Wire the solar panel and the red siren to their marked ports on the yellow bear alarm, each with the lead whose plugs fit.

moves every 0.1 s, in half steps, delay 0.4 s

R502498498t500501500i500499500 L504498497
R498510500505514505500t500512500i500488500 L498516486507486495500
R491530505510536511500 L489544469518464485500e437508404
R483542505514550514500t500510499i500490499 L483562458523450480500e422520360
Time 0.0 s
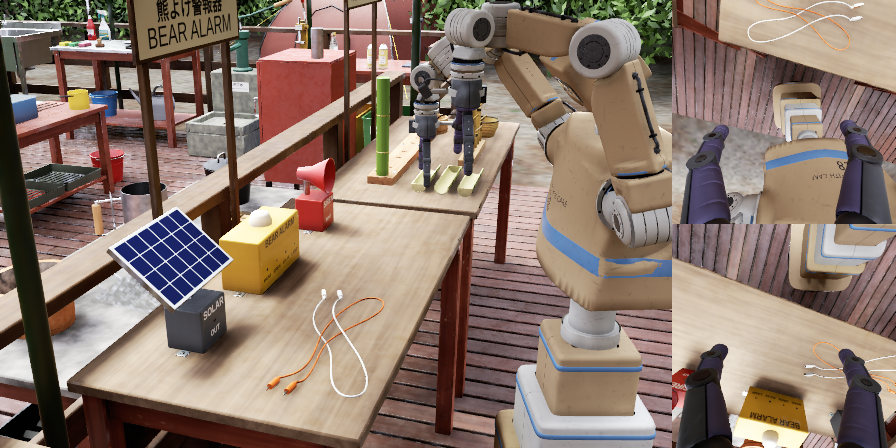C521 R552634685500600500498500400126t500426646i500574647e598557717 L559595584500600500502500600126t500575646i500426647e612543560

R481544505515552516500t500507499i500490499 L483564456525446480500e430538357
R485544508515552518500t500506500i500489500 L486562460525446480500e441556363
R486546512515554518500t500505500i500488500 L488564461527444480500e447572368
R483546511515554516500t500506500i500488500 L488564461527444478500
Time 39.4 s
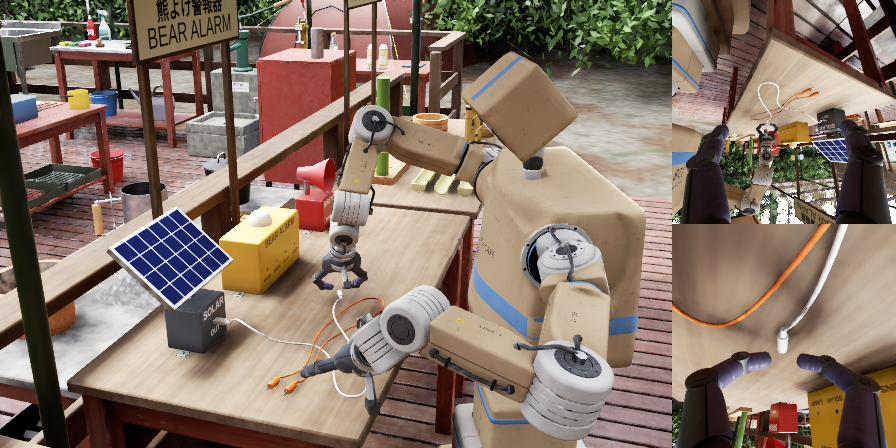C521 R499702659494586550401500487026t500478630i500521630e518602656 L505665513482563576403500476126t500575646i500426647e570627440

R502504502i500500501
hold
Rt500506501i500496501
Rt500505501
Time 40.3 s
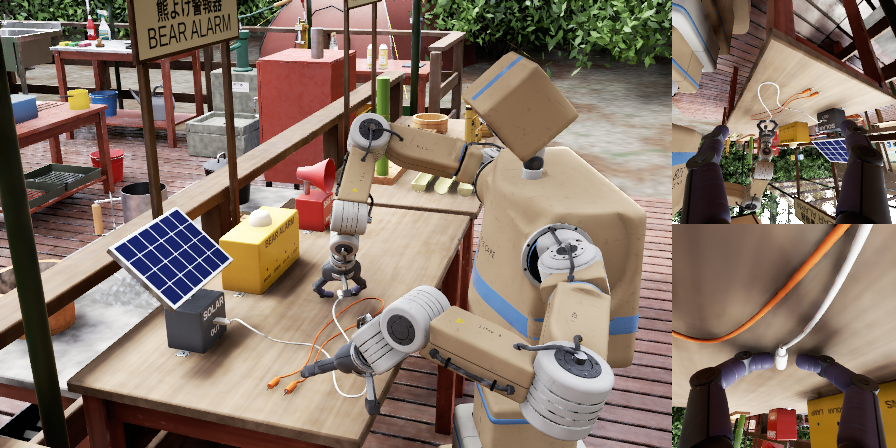C521 R499705659493586550401500486019t500483629i500519630e518604656 L505665513482563576403500476126t500575646i500426647e570627440

Ri500495500
Rt500503500i500496500
R504500501t500502499i500495498
Rt500510494i500483489
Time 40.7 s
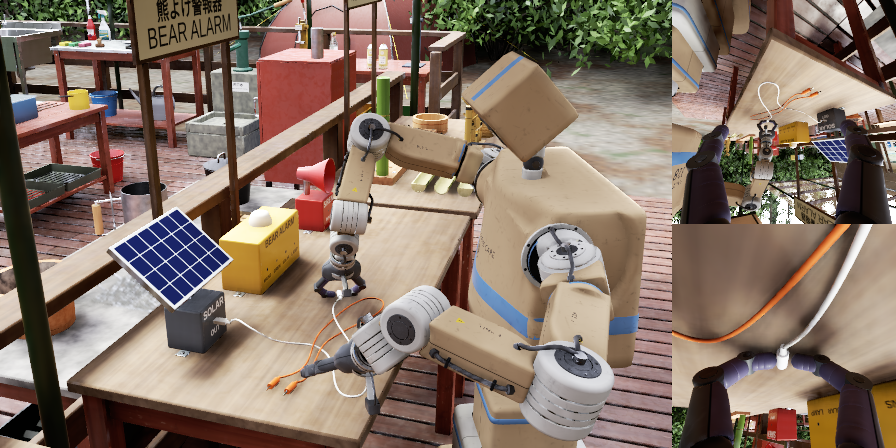C521 R499705659493586550401500486013t500485630i500514630e518604656 L505665513482563576403500476126t500575646i500426647e570627440

R502502502t500516488i500474479
Rt500518487i500472477
Rt500519487i500471477
hold
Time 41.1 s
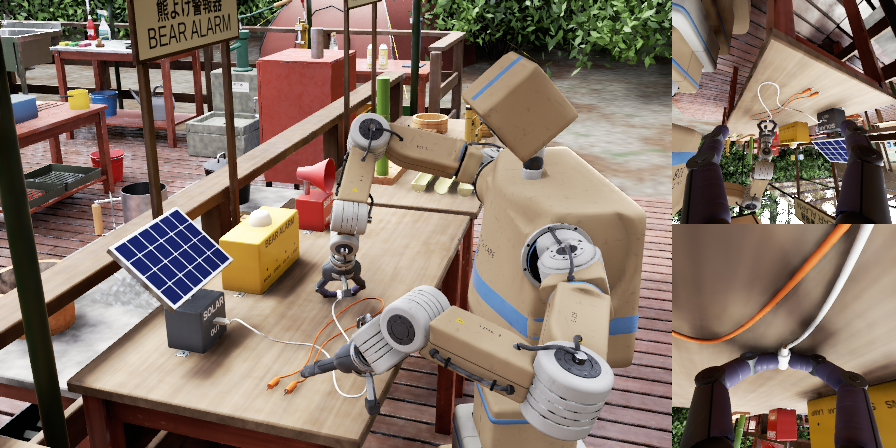C521 R499705659493586550401500486007t500487629i500511629e518604656 L505665513482563576403500476126t500575646i500426647e570627440

R502502502
Rt500519486
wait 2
R499474506498492500500
R496452515498482500500
R492446528500472500500t500517488i500474480
R484452539500462500500t500513491i500479485
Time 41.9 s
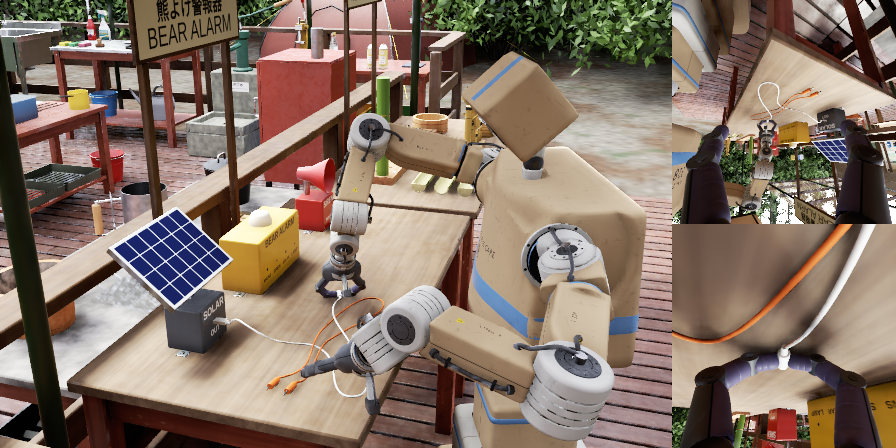C521 R499705659493586550401500486007t500488629i500511630e518604656 L505665513481563576403500476126t500575646i500426647e570627440

R477458548500456500500t500510494i500483490
R474462555500452500500t500509495i500485491e535482586
R472468557500450500500e542496601
R470476557500450498500e549512606
